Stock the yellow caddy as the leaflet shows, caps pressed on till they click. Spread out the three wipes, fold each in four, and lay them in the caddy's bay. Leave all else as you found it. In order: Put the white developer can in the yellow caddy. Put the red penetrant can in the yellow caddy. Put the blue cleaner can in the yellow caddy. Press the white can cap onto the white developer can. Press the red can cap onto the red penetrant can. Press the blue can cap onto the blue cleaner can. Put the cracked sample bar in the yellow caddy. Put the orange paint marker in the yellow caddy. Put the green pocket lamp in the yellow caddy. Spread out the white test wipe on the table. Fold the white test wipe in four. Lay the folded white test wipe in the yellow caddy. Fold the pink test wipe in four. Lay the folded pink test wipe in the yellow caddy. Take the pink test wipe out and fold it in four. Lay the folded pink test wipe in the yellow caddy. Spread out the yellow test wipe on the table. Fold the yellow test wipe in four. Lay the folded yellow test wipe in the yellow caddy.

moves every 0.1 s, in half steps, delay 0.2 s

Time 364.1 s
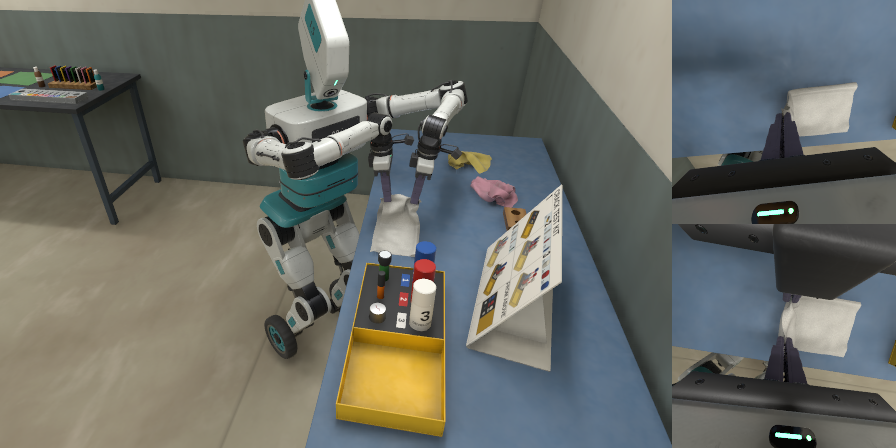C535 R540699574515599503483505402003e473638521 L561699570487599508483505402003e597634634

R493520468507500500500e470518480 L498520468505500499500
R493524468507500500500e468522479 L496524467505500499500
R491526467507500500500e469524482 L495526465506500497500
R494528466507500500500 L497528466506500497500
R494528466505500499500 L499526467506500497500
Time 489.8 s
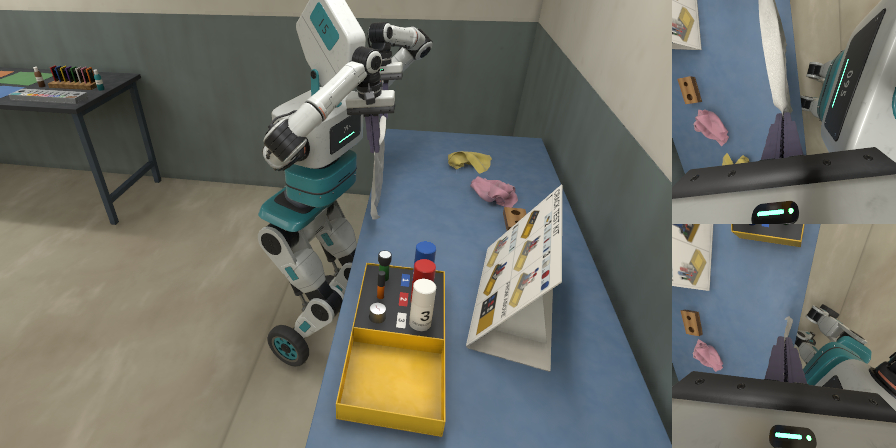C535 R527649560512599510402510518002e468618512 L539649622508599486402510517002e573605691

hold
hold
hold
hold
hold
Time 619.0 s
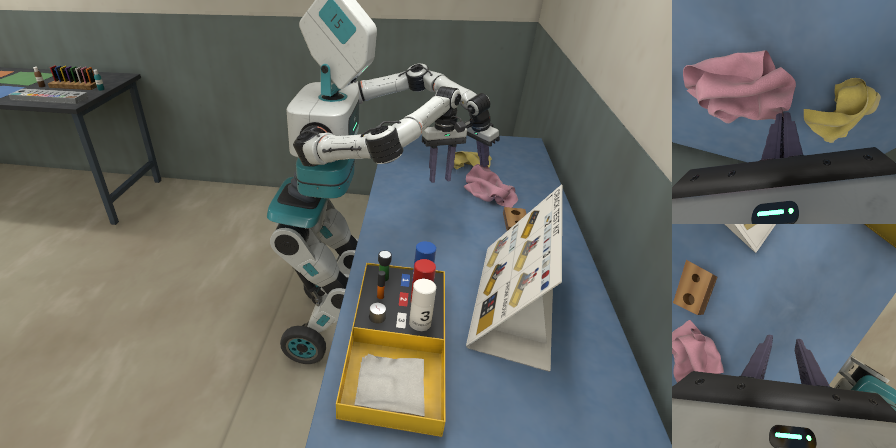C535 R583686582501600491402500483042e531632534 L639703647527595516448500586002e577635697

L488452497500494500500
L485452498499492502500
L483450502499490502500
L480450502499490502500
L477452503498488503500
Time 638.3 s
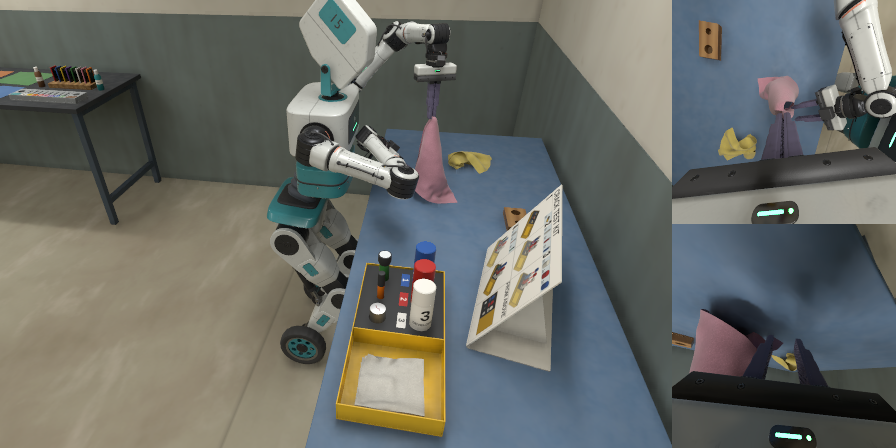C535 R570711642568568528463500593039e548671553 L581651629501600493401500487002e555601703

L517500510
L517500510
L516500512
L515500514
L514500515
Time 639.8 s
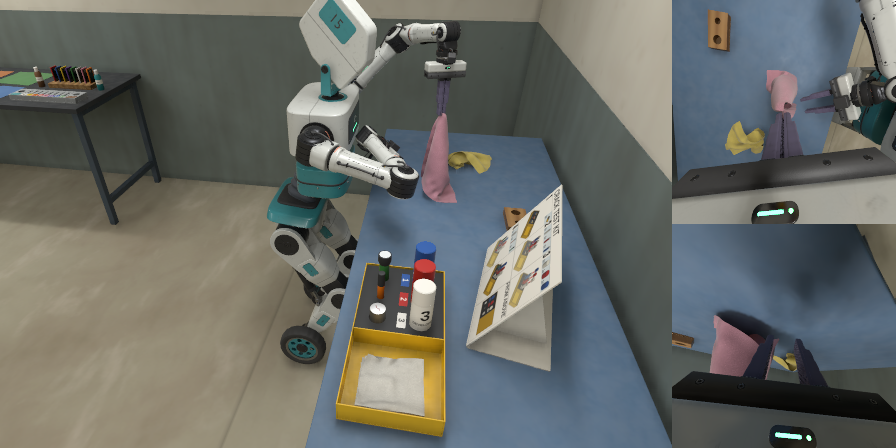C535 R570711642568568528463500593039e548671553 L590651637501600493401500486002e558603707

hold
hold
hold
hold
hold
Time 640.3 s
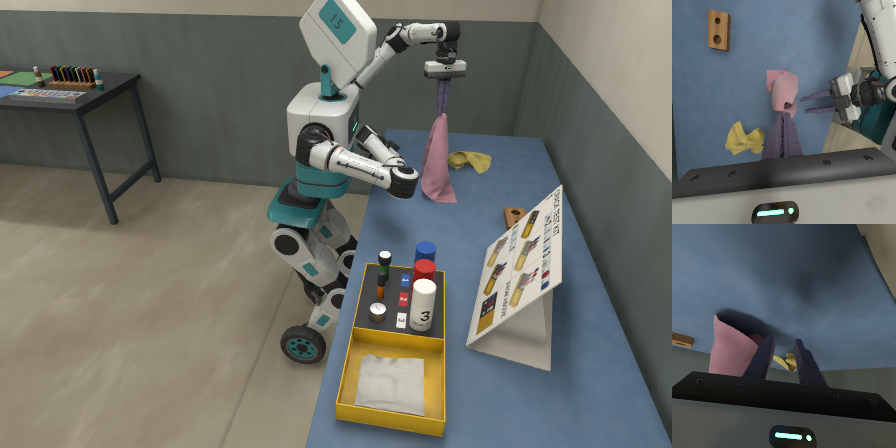C535 R570711642568568528463500593039e548671553 L590651637501600493401500486002e558603707

hold
hold
hold
hold
hold
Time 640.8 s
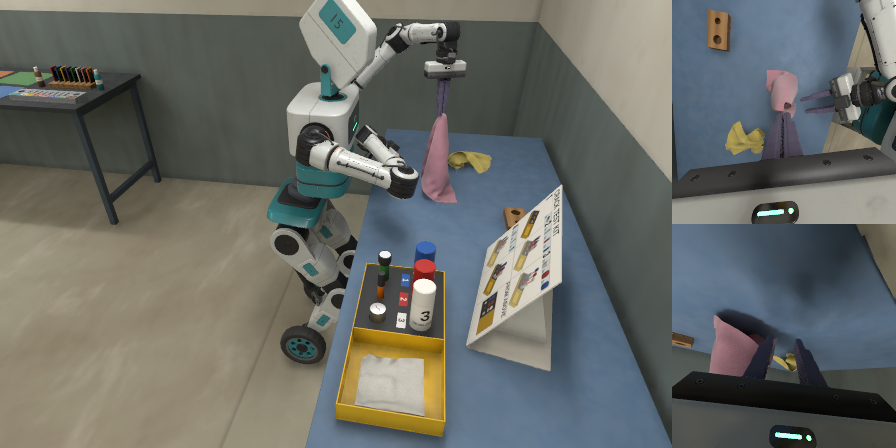C535 R570711642568568528463500593039e548671553 L590651637501600493401500486002e558603707

hold
hold
hold
hold
hold
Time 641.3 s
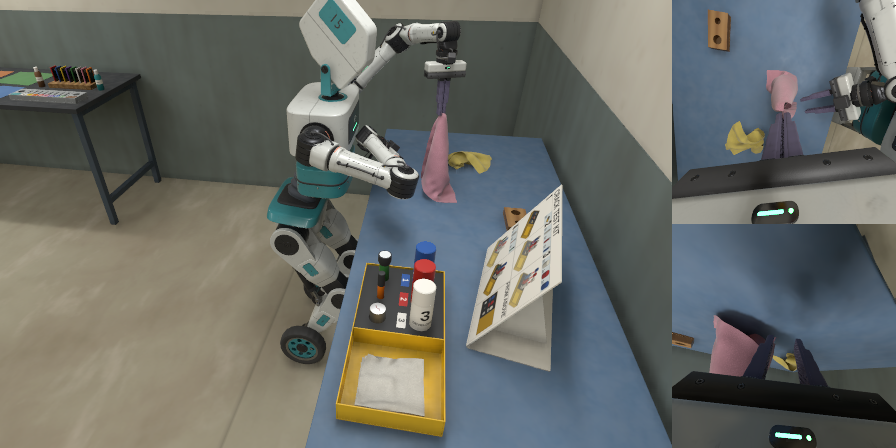C535 R570711642568568528463500593039e548671553 L590651637501600493401500486002e558603707

hold
hold
hold
hold
hold
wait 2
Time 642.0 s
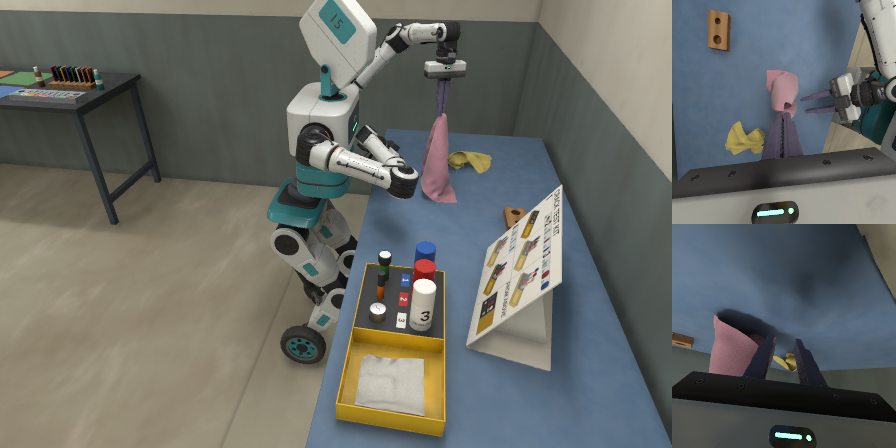C535 R570711642568568528463500593039e548671553 L590651637501600493401500486002e558603707

hold
hold
R502502501499504502500
R505502499499510502497e508496521
R508504498500516500500e513486529
R512506495500522500500e517474538
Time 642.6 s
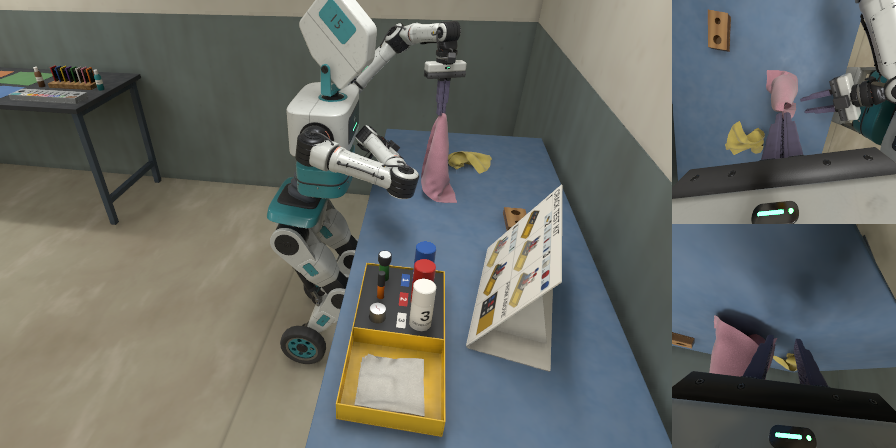C535 R571711642568568526465500594039e549671555 L590651637501600493401500486002e558603707

R515508495500524500500e518466541
R515508495500522500500e515466539
R514508496500518500500e511478529
R513508498500510500500e505482519
R513508501500506500500e504482509
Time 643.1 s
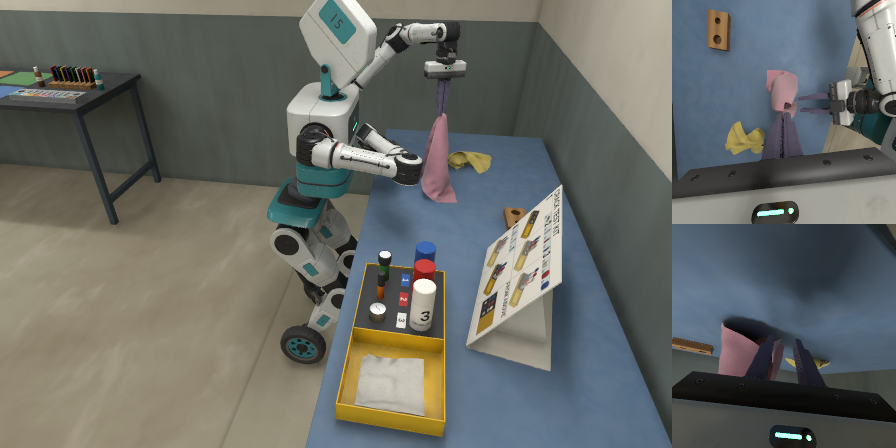C535 R574713641572568512484500599036e553663564 L590651637501600493401500486002e558603707

R513508501500504500497e502484508
R515506502e500496504
R515506502500502500500e500504500
R513506501
R513506501
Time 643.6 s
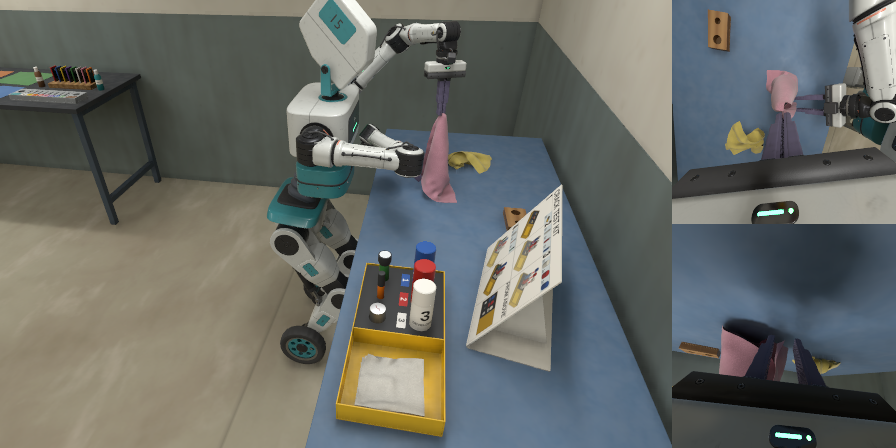C535 R578715641573568508489500599036e554661566 L590651637501600493401500486002e558603707

R513504501
R513504501
R511504502
R511504502
R509502501
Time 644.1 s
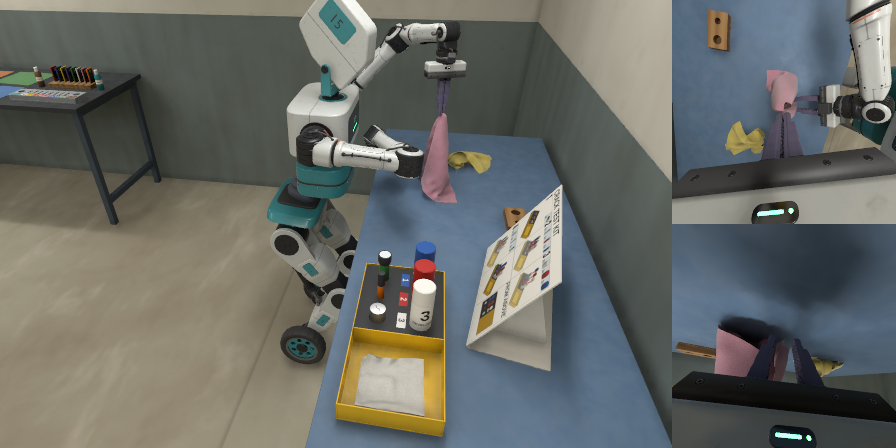C535 R582717642573568508490500599033e554661565 L590651637501600493401500486002e558603707

hold
hold
hold
R503502499
R506504497
R506506497
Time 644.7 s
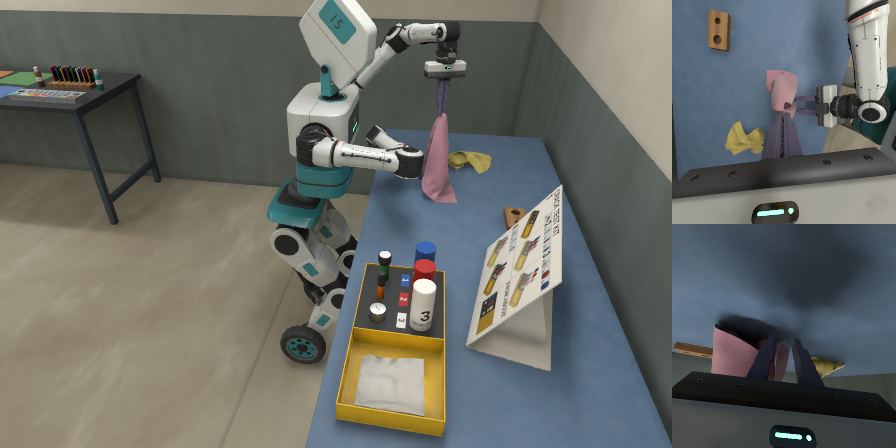C535 R583717642573568508490500599033e553661564 L590651637501600493401500486002e558603707

R504504498
hold
hold
R500500500500500500483
hold
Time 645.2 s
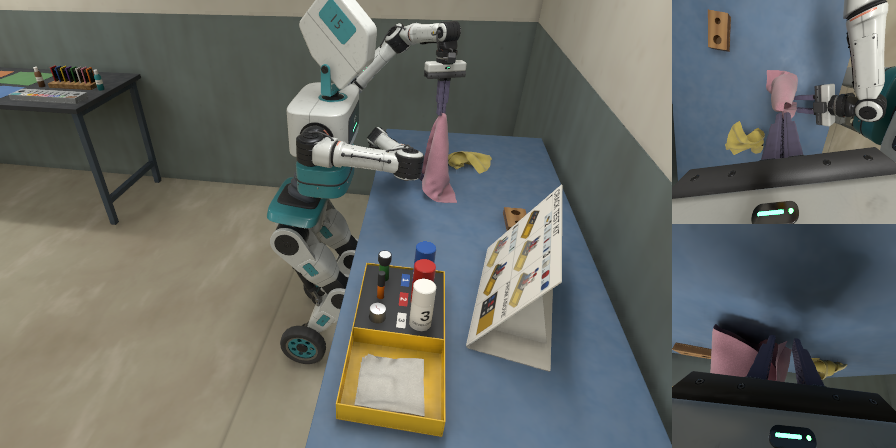C535 R584718641573568508490500599033e553662564 L590651637501600493401500486002e558603707

hold
hold
R500500500500500500484
hold
hold
hold
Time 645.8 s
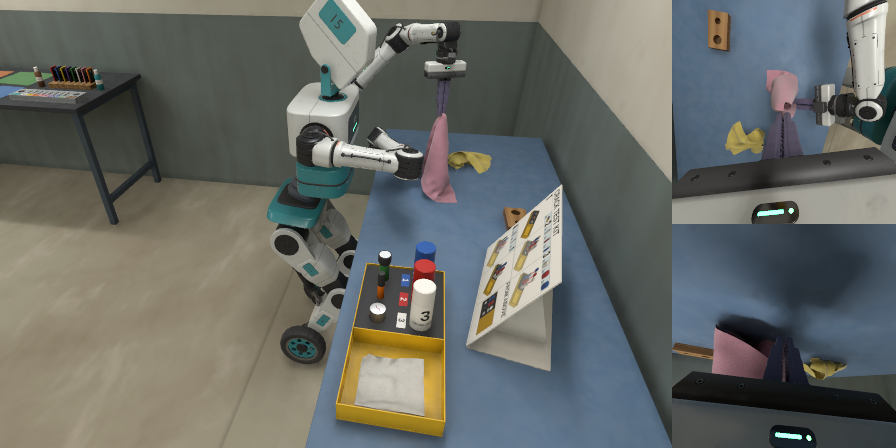C535 R584718641573568508490500599002e553662564 L590651637501600493401500486002e558603707

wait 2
R498496496499496502500 L501500503500496500500
R493490492498492503500 L504500505500490500500
R487482486499484506500 L507500508500484500500
R483478481498478508500 L510500511498478499500
R481474477497476510500 L511502513498474499500
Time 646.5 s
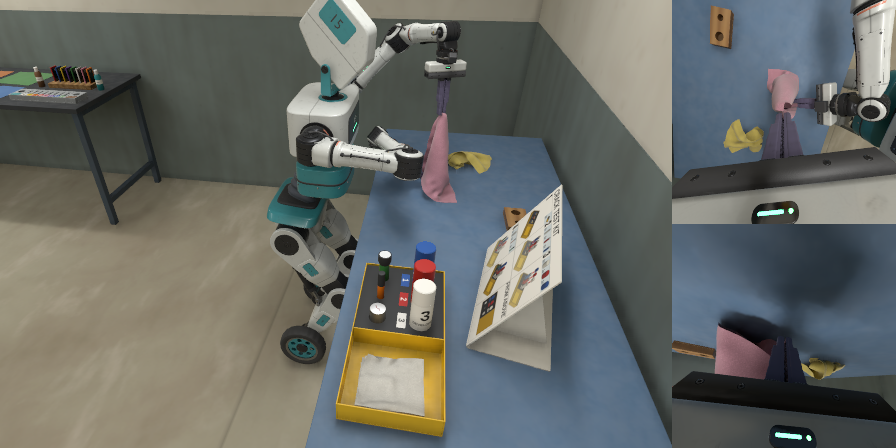C535 R583716639570570512483500599002e552660559 L590651638501600493402500479002e557603708

R481472477497474510500 L511502513498472499500
R483470474497474510500e461462431 L513502514498472499500
R482470471496474511500e457466431 L513500514498472499500
R488468470495474513500e454470436 L515500514498474499500
R494468466493474512500e453472442 L515500514498474499500
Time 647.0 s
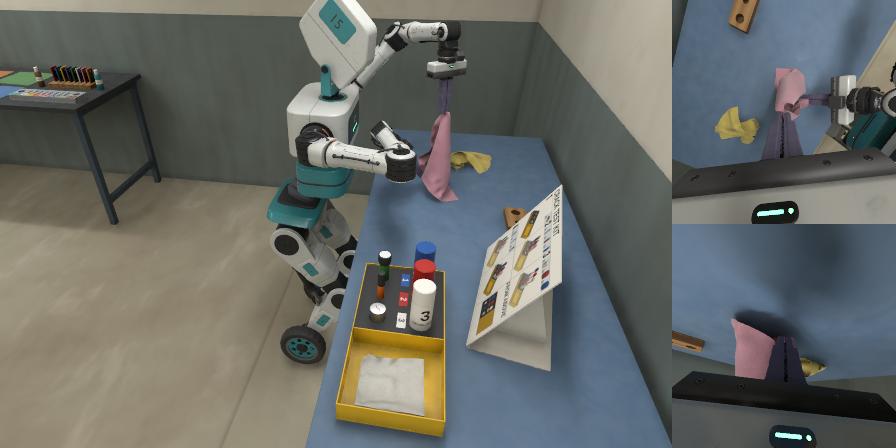C535 R578708632559577525460501592002e542651541 L594652642504600492411500455002e556602711

R501466463491474511500e454470452 L515500514498474499500
R503464463490474513500 L516498512498474496500
R504464461490474513500 L518496513498474496500e488490509
R504464461490474513500 L518498513498474496500
R503466460490474513500 L516500512497474498500
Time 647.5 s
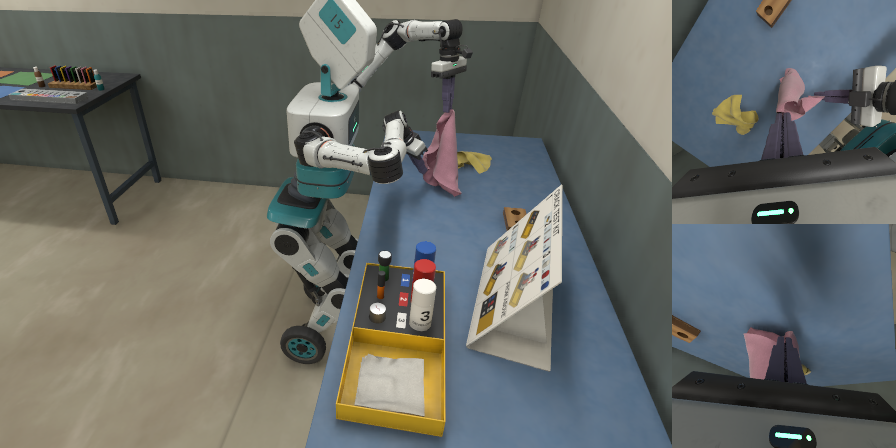C535 R578698622543585532438502579002e530644528 L598651645508599491425501434002e554601714

R503466463490474513500 L516498512497476498500
R508464463488474509500 L518498513498476496500
R512462463487476506500 L519498511498478496500
R517460466485478503500 L521498508498480496500
R525460468481478501500 L525498505498482496500
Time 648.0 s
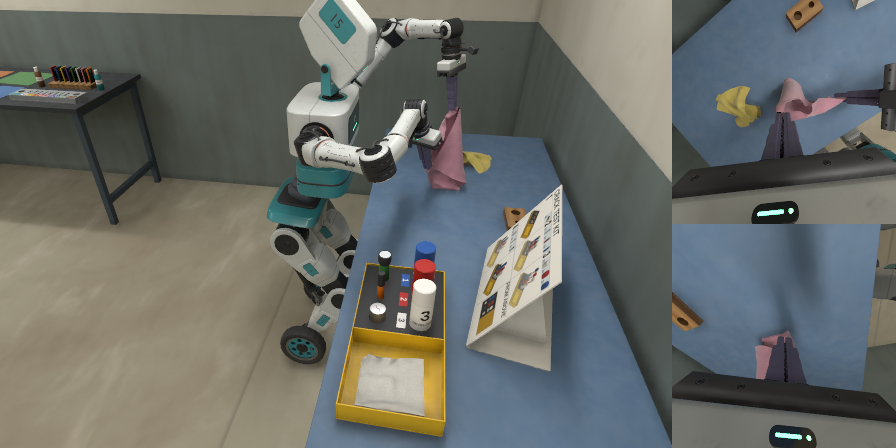C535 R580688612527591531421502562002e527641526 L603651649513599491442500419002e553600716

R530460469480480498500 L524498502498484496500
R533460471481480496500 L524498502499484495500
R533458471481480496500 L524498502499484495500
R533458471481482496500 L524498502499484495500
R533458471481482496500 L524498502498484496500
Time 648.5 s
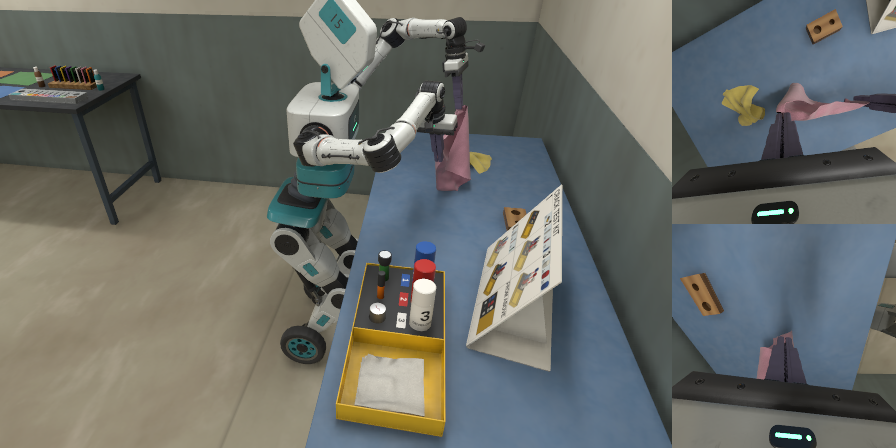C535 R588676603523595520411512543002e530634531 L610650650518598492456501410002e553600714

R533460471481482496500 L524498502498484496500
R536462475482484494500 L525498501499486495500
R538464478485486494500 L525498501499488495500
R541466482491490492500 L524498498497490494500
R546466485493494492500 L525496496497490494500
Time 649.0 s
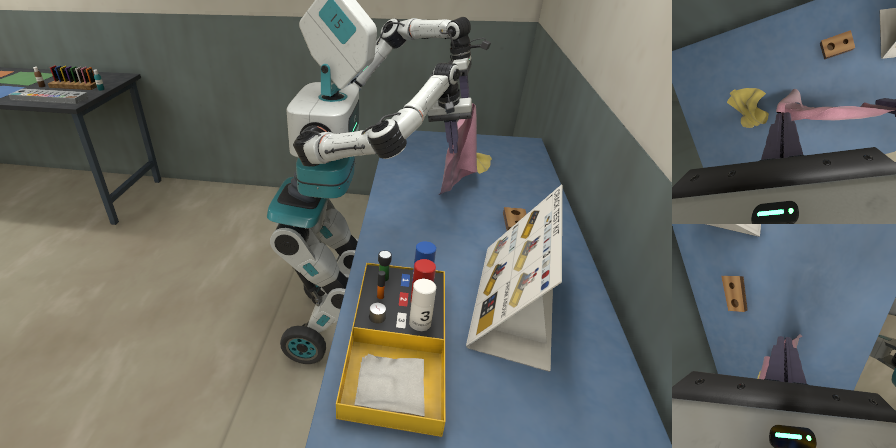C535 R597665596524597508406521526002e534628539 L616650650523597493469501405002e554600712

R545468489496496491500 L525496496499490495500
R545470489496496491500 L525498496500492493500
R545470489496496491500 L525498496500492493500e498498487
R543470490496496491500 L524496498499492495500e499498486
R540472491495496493500 L523496497497494494500
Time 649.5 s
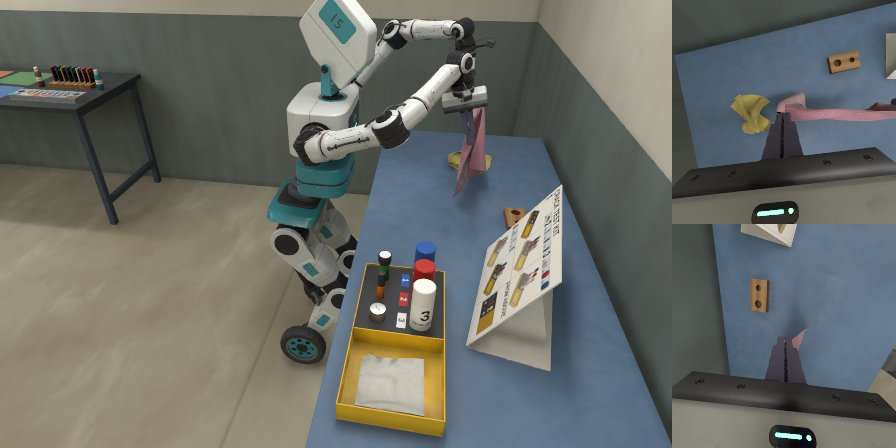C535 R610657593530595506406529520002e537625545 L623649649530595494478501403002e555600709

R536476491497496494500 L520498498499494495500
R525484494 L514500499
R514490496499498497500 L508500498499498497500
R505496499499498497500
hold
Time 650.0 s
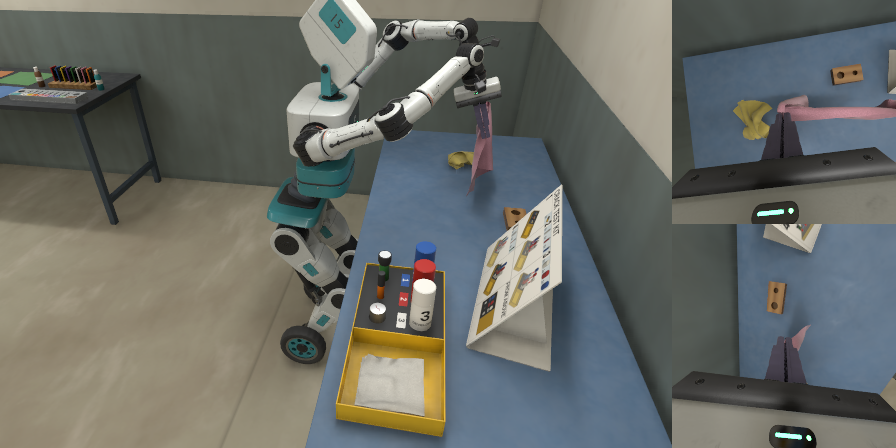C535 R618651591534594505407533517002e539622551 L628649648534594494482500402002e555600706

hold
hold
hold
hold
hold
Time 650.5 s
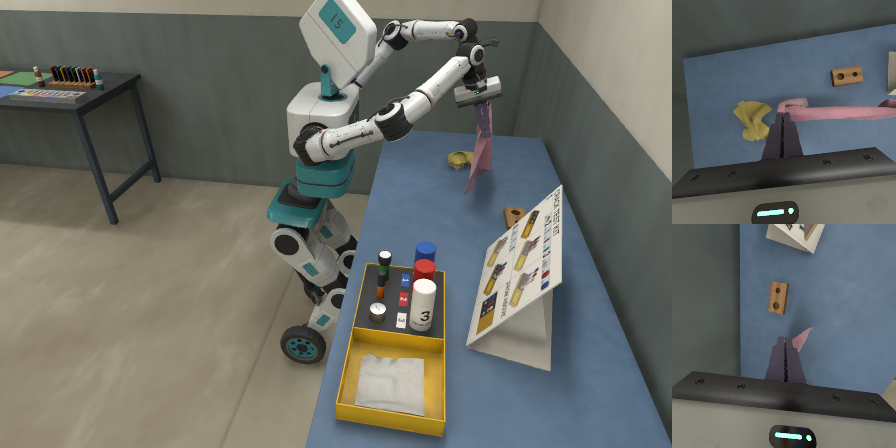C535 R618651591535594504407534516002e539622550 L628649649534594494482500402002e555600707

hold
hold
hold
hold
hold
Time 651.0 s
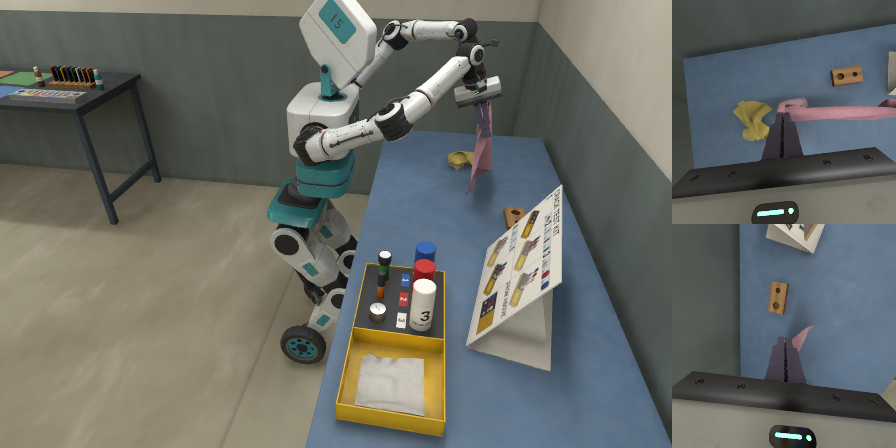C535 R618651591535594505407534516002e539622550 L628649649534594494482500402002e555600707

hold
hold
hold
hold
hold
hold
